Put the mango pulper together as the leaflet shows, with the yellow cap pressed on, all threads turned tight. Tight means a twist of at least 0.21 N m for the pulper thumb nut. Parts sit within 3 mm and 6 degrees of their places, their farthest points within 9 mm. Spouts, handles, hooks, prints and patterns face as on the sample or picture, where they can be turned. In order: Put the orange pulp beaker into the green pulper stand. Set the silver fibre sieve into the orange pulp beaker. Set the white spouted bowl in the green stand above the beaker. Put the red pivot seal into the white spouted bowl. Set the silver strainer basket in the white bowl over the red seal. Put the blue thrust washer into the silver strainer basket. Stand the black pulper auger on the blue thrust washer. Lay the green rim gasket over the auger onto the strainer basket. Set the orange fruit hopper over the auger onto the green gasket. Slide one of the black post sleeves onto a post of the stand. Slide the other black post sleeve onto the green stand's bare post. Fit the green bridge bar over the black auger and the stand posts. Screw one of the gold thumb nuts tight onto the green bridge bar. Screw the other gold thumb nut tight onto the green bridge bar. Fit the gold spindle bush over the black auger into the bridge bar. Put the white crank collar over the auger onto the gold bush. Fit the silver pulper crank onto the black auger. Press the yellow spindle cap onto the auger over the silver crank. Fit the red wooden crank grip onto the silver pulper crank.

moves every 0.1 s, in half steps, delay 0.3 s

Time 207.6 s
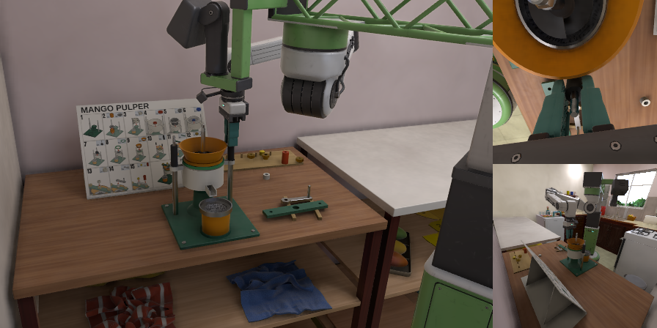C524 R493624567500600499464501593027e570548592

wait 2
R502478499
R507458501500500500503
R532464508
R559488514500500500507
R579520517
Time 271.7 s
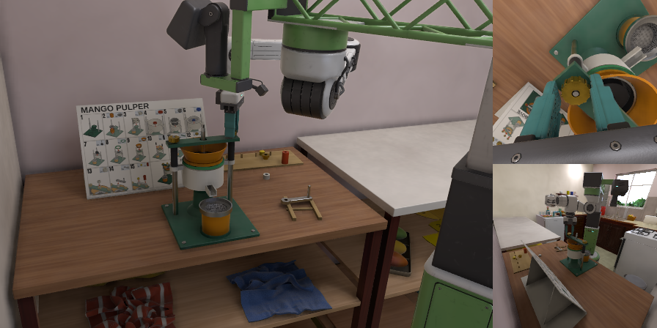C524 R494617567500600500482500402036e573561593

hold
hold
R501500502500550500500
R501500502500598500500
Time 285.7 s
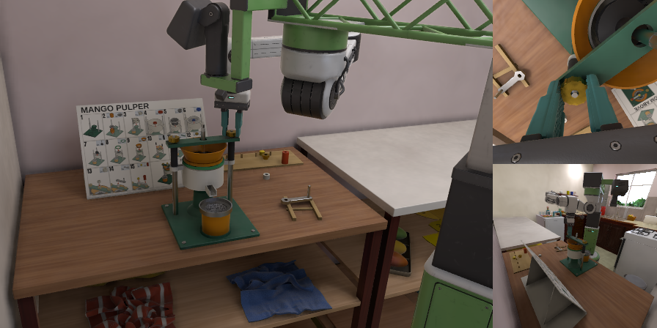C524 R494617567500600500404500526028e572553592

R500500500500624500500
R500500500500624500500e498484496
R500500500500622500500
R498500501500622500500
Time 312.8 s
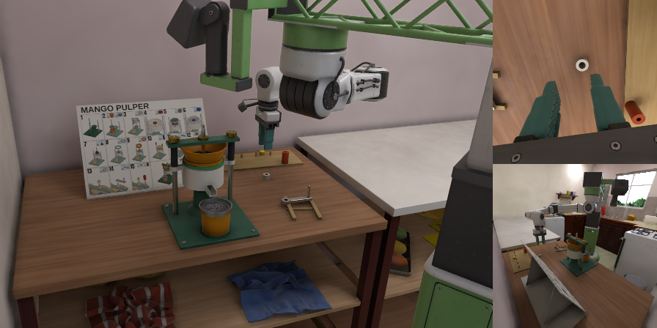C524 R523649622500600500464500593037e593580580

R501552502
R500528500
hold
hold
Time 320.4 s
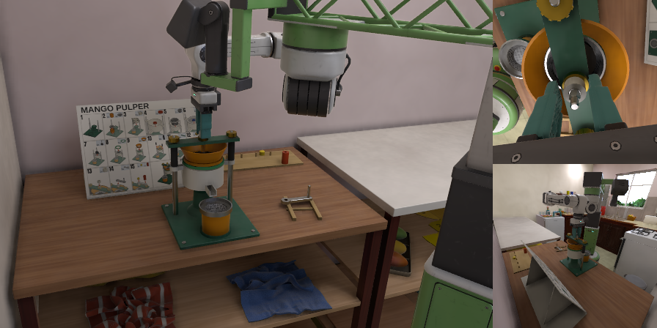C524 R474616559500600500464500593034e547557598

R531448511
R559456521500502500500
R582482531
R595512533500502500500e616528472
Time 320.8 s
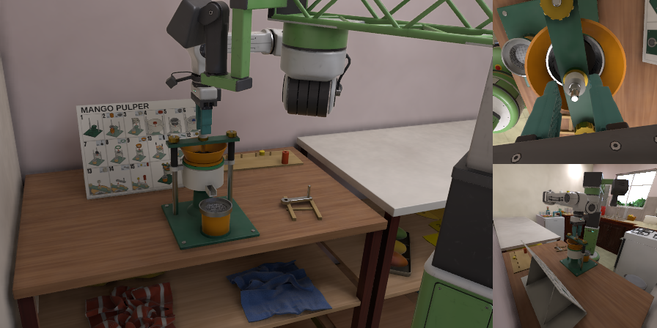C524 R474611559500600500464500593034e547554598

R599530533500502500500
R600534530500502500500
R599540529
R596546526499504498500
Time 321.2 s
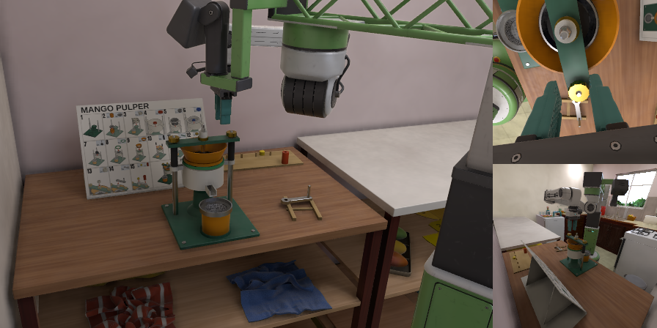C524 R490607565500600500465500594034e567554594

R594552523
R592558519
R590562515502502499500
R587564515
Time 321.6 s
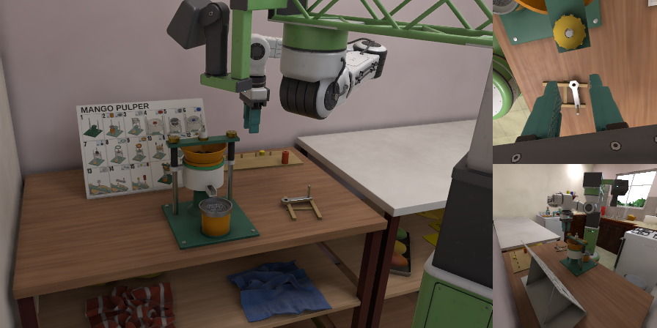C524 R510616571499600500467500594034e592563582

R584566512
R579570512500502500500
R567576512
R553580510
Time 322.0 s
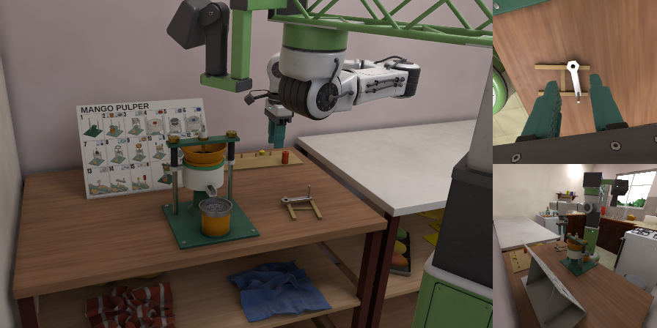C524 R529629575500600500468500595034e611572564

R537582505
R524580503e505546470
R512568501502502499500
R503552501
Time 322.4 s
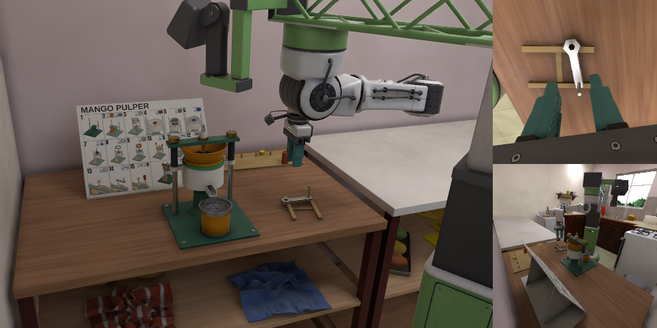C524 R544645577500600500469500595034e621580548

R500528500
R500508500
hold
hold
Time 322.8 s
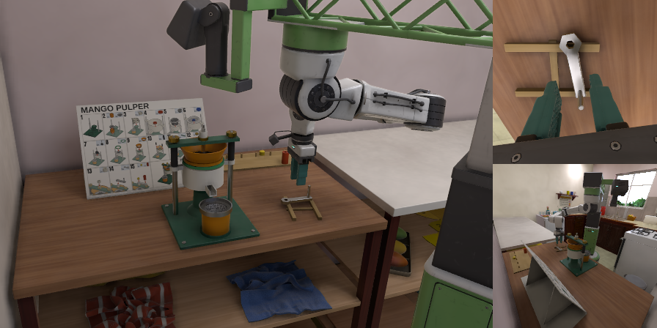C524 R547659577500600500469500595034e621588543

hold
R501522502
R501546502500498500500
R500560500
R500558500e492536493
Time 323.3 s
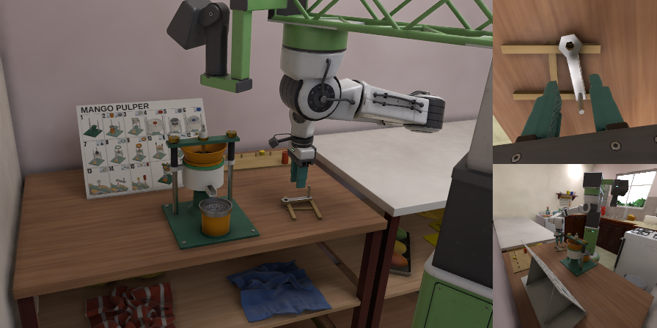C524 R547660577500600500470500595034e621589543

R500544500
R500528500
R500512500
hold
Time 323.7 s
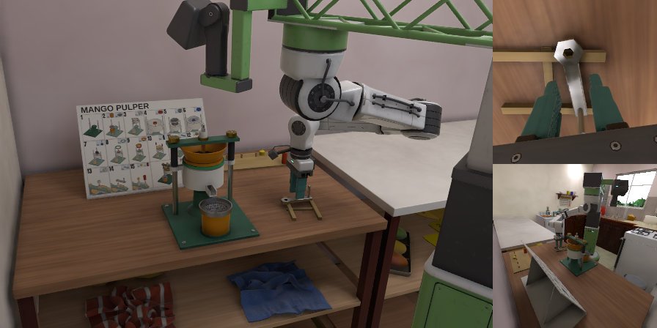C524 R547671578500600500469500595034e620594543

hold
R500500500500500500466
hold
hold
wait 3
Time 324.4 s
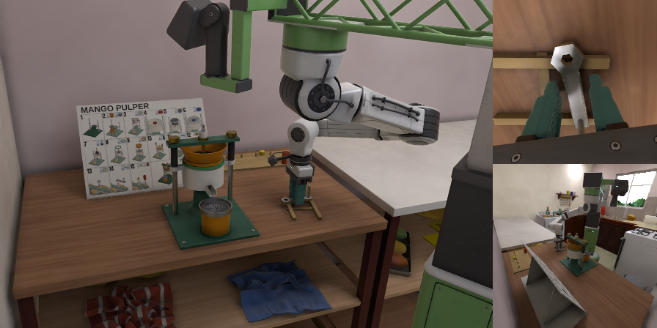C524 R547675578500600500469500595034e619597542

hold
hold
hold
hold
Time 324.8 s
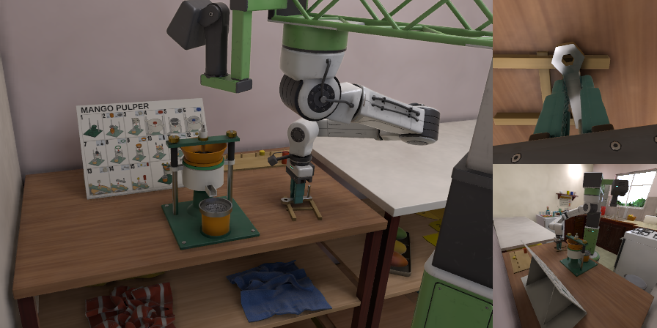C524 R547675578500600500469500595018e619597542

R500474500
R500446500
R500416500e510456506
R500398500e512450505
R499386498e509442509
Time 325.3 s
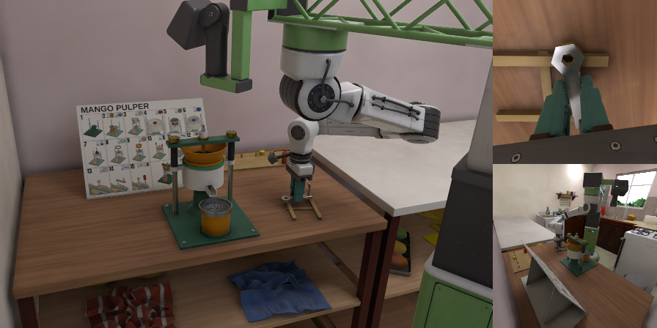C524 R547670578500600501469499595017e620594543

R495384498
R482386496
R468392492
R448402487
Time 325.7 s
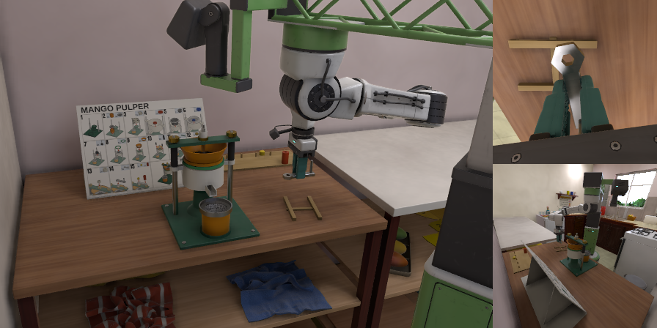C524 R547647578500600501469499595017e622582545

R431412485500498500500
R417426481
R411434477498498501500
R405440478498498501500
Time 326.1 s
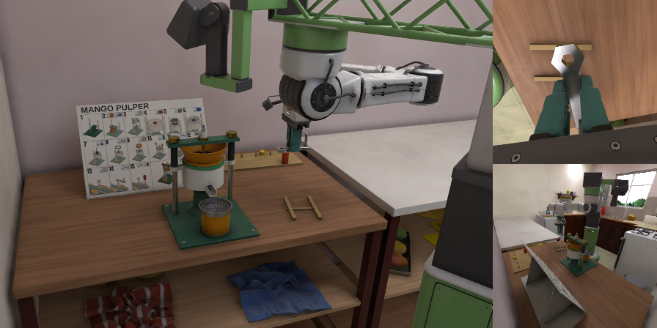C524 R539628576500600501469499595017e620572552

R402442478500498500500
R401446476500498500500
R401448476500496500500
R399450477
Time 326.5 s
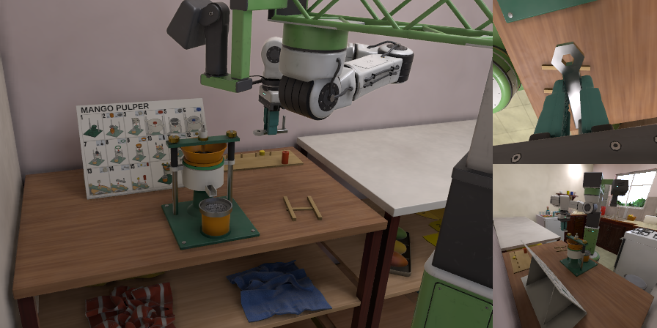C524 R520615571500600500467500594017e605562572

R399454477
R401466476501498502500
R409482478
R438510486
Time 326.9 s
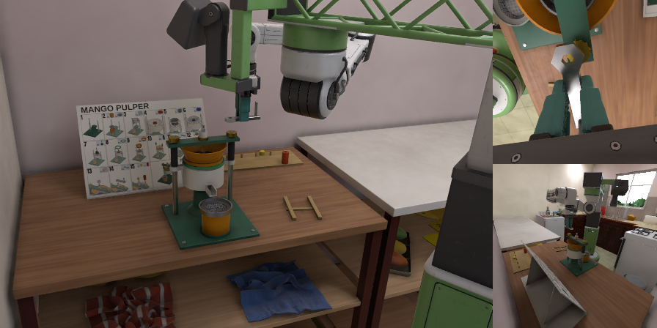C524 R499604566501600500465500594017e580551588

R472530494
R495526498
R500510500
hold
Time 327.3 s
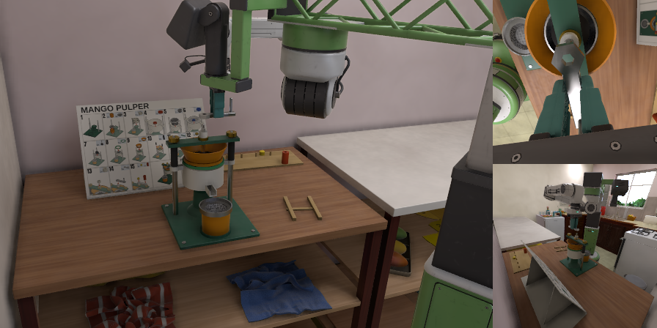C524 R483603563501600501464500593017e559546595

hold
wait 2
R502504499
R502508499
R500510500
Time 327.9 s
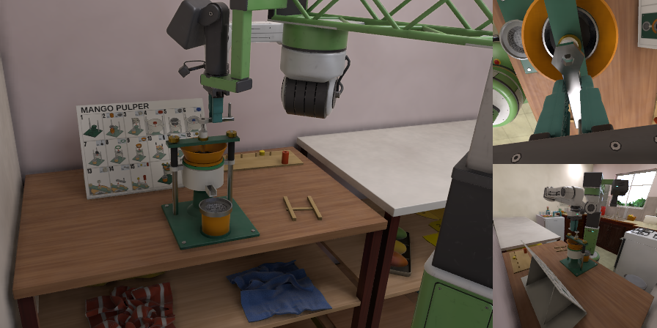C524 R482605563500600501465499593017e558548595

R500510500
R500510500
R500510500
R500512500
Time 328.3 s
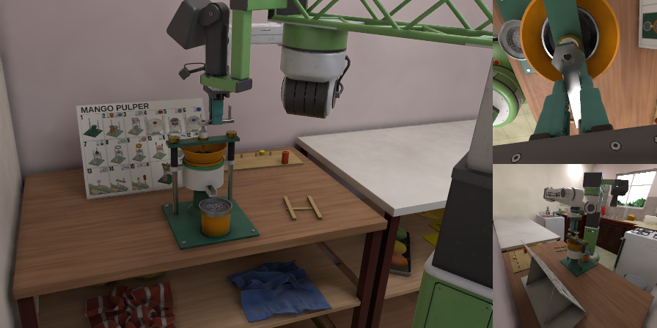C524 R482607563500600501465499593017e558549595

R499512498
hold
R502502499
hold
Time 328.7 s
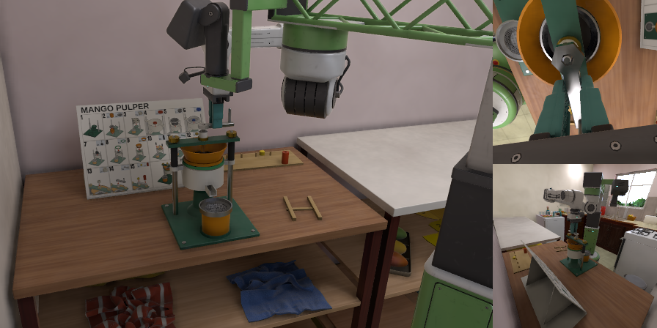C524 R482610563500600501465499593017e558551596

hold
hold
R500504500
R500510500500500500511
hold
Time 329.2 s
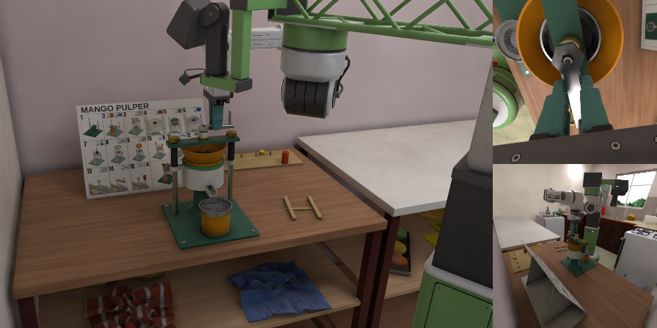C524 R483611562500600501464499593017e558551596

hold
R500500500
hold
hold
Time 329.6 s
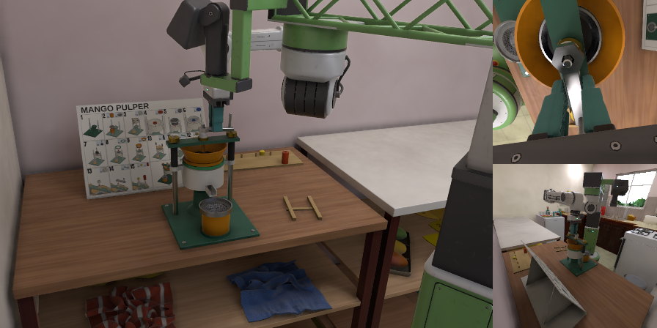C524 R482612562500600501464499593024e558552596

R500476500
R498456508499498498500
R490462537501490497500
R485486569501482497500
R489514590501478497500
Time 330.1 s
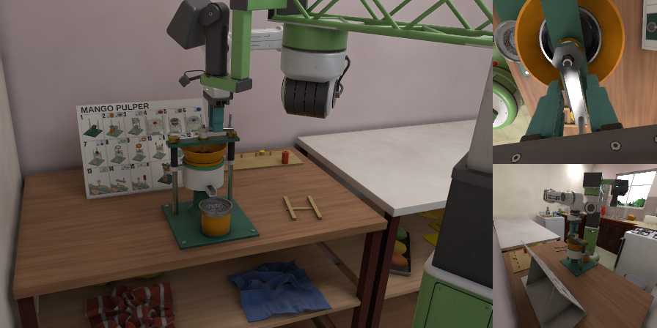C524 R482611562500600500464500593028e558551596

R500534598503476496500
R516544598503474496500
R531546597504474498500
R541546594504474498500
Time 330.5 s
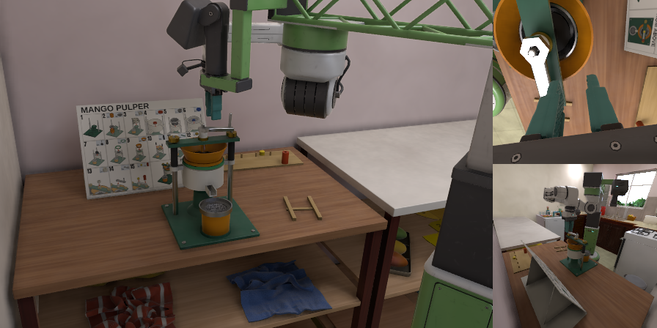C524 R480607575502600501455500589028e559551596

R543546593504476498500
R542546591504476498500
R542544591504474498500
R543544593503474496500
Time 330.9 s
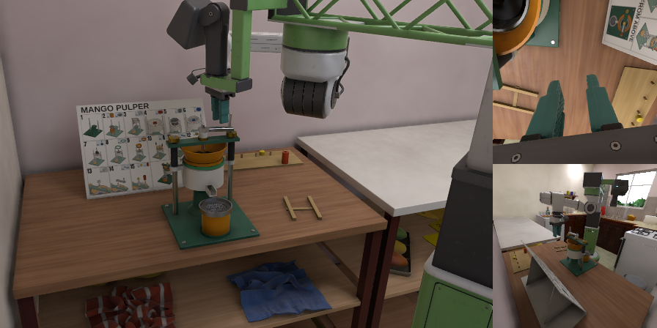C524 R486617595504600503439500579028e566557595

R543544593503476496500
R542546591504476498500
R542544591504474498500e512532496
R543546593505474497500
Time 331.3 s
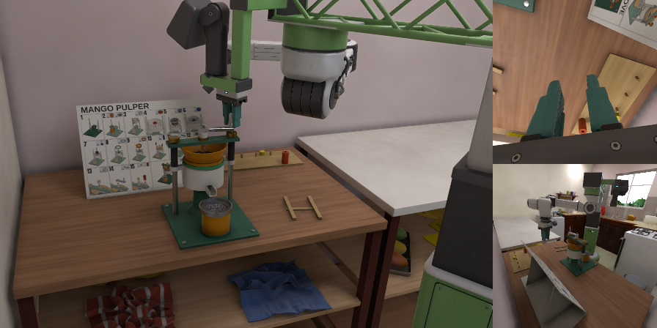C524 R494626614505600505426500567028e572563593

R543544593506476499500
R542544591504476500500
R542544591504476498500
R540546592504474498500
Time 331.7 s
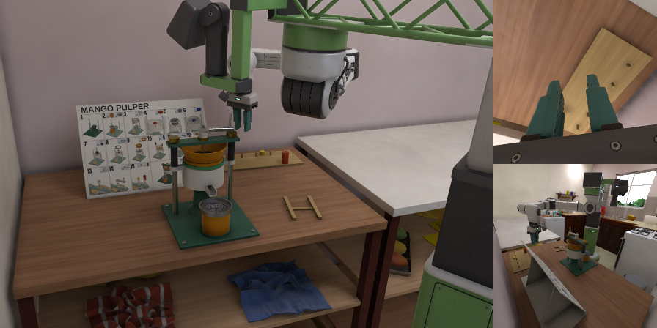C524 R503636634506600508415501552028e574569592

R540544592504474500500
R540544592506474499500
R539546590506476499500
R533554580504480500500
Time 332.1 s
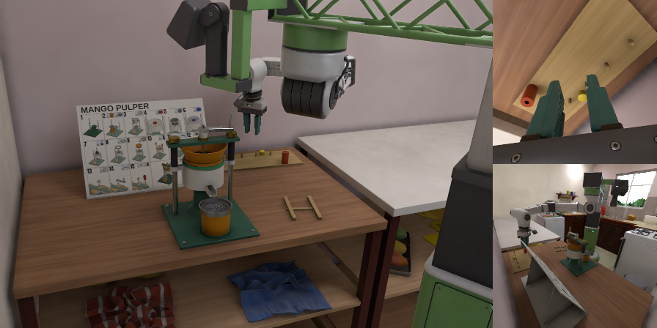C524 R512646653505599511407501537028e571574593

R525560564504484500500
R513558536503488501500
R502548517
R498526505
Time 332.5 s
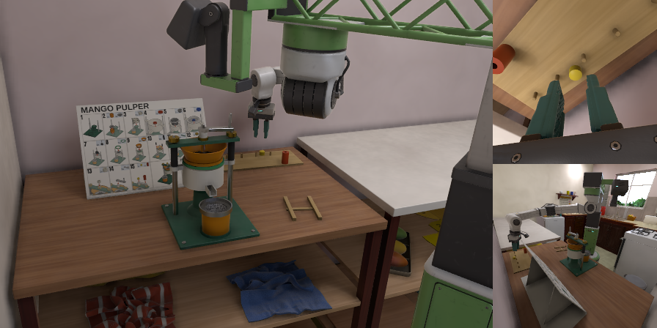C524 R521656671503599514402500521028e563581595

R496508502502500499500
R500498500
hold
hold
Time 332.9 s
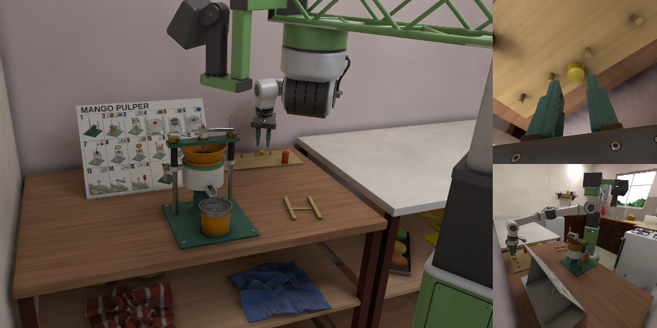C524 R523666676502599515401500515028e556587595

R498514501
R496530502
R496536500
R497530499
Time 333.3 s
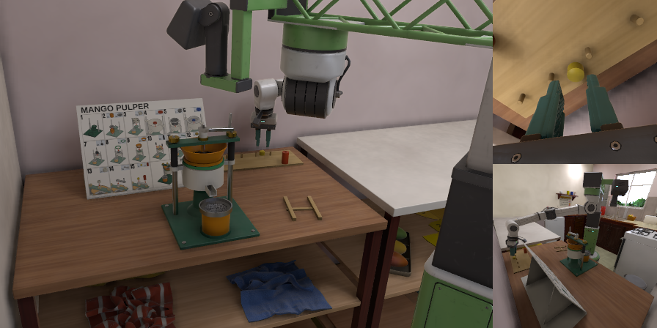C524 R523666676503599516401500515028e556588595

R500522500
R502516499
R500510500
hold
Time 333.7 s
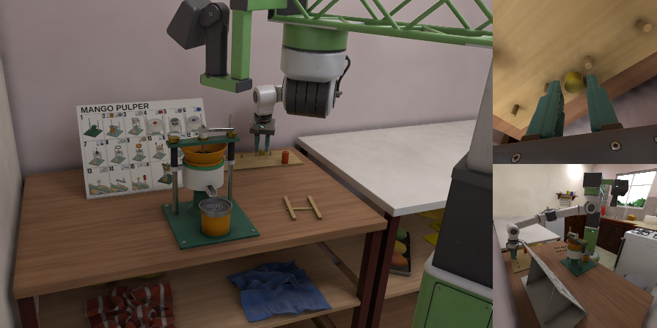C524 R522672677503599515401500515028e553591595

hold
R500498500500500500472
hold
hold
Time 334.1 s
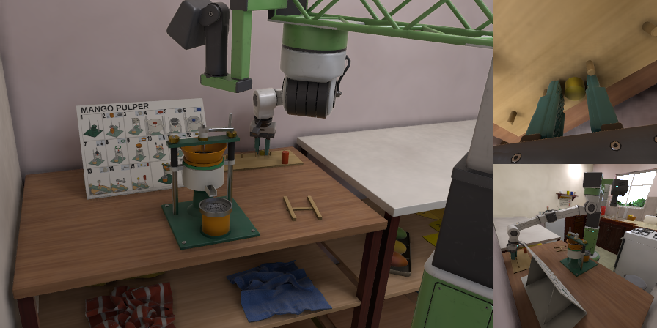C524 R523675677503599515401500515028e552592595

hold
hold
hold
hold
hold
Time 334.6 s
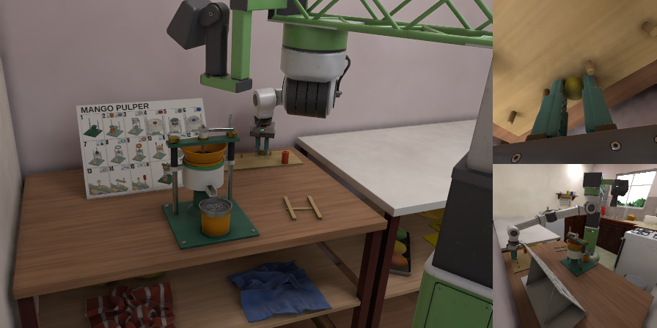C524 R523675677503599515401500515021e551592595

R500474500
R498446496
R496418484
R488408468500498500500
R477414444498494501500
